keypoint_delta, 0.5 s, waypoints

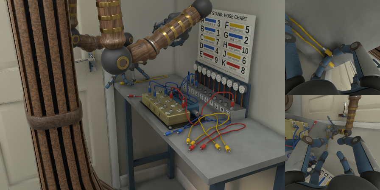R 91 289 1406, -50 56 66, 32 -59 74, 52, tips 0 -36 179, 36 0 179, 0 36 179, -36 0 179. L -104 638 1743, 0 100 0, 53 0 -85, 18, tips 0 18 163, 146 0 158, 0 -19 163, -145 0 159. Camera 1485, -1 38 93, 100 3 0

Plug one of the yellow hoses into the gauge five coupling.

R500500499501497504498502497t500500500i500500500m500500500 L499508499503500498499500506t500500500i500500500m499499501r497500497
